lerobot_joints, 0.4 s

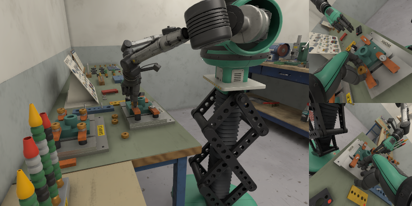R joints 87 54 -97 90 125 -72 -84, 441 -179 131, -1 1 -100, -35 94 1, 37, tips 15 21 124, 23 73 126, 6 73 125, -10 40 66, -22 39 60. L joints 94 48 -111 103 110 -40 -40, 439 77 97, 1 1 -100, -14 99 1, 22, tips 16 -27 125, 24 -65 126, 6 -65 125, -10 -42 56, -22 -42 51. Torso joints 344. Base. Camera 389 890 381, -5 -94 -33, -100 5 -1
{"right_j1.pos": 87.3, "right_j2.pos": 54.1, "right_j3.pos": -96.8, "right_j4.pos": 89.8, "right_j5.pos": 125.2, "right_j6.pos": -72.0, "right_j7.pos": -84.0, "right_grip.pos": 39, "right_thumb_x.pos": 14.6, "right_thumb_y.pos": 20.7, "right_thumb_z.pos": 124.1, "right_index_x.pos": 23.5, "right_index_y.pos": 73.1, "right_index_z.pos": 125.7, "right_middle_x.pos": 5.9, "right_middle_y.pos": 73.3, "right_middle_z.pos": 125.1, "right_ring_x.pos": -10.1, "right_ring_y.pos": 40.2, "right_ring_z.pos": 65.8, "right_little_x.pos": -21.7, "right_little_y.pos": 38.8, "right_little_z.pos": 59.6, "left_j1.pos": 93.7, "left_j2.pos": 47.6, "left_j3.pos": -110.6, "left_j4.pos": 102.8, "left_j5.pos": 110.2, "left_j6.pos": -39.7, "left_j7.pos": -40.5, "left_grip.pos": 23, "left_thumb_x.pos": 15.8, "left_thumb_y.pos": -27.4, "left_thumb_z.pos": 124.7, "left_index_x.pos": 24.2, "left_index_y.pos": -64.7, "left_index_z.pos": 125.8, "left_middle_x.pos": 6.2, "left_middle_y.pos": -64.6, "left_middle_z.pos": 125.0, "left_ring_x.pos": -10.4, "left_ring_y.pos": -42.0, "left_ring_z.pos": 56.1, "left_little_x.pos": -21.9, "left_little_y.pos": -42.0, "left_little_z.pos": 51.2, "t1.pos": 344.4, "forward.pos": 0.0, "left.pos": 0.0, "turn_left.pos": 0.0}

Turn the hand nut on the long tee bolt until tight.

{"right_j1.pos": 87.2, "right_j2.pos": 54.0, "right_j3.pos": -96.9, "right_j4.pos": 89.7, "right_j5.pos": 125.2, "right_j6.pos": -71.9, "right_j7.pos": -84.1, "right_grip.pos": 39, "right_thumb_x.pos": 14.8, "right_thumb_y.pos": 21.1, "right_thumb_z.pos": 124.2, "right_index_x.pos": 23.5, "right_index_y.pos": 73.1, "right_index_z.pos": 125.7, "right_middle_x.pos": 5.9, "right_middle_y.pos": 73.3, "right_middle_z.pos": 125.0, "right_ring_x.pos": -10.1, "right_ring_y.pos": 40.2, "right_ring_z.pos": 66.0, "right_little_x.pos": -21.1, "right_little_y.pos": 39.5, "right_little_z.pos": 58.7, "left_j1.pos": 85.9, "left_j2.pos": 34.5, "left_j3.pos": -100.1, "left_j4.pos": 81.2, "left_j5.pos": 124.6, "left_j6.pos": -73.3, "left_j7.pos": -91.2, "left_grip.pos": 8, "left_thumb_x.pos": 14.8, "left_thumb_y.pos": -40.4, "left_thumb_z.pos": 121.7, "left_index_x.pos": 22.5, "left_index_y.pos": -58.0, "left_index_z.pos": 123.8, "left_middle_x.pos": 6.2, "left_middle_y.pos": -60.0, "left_middle_z.pos": 123.3, "left_ring_x.pos": -10.7, "left_ring_y.pos": -42.3, "left_ring_z.pos": 55.8, "left_little_x.pos": -21.2, "left_little_y.pos": -41.3, "left_little_z.pos": 51.5, "t1.pos": 345.2, "forward.pos": 0.1, "left.pos": -0.1, "turn_left.pos": 0.0}
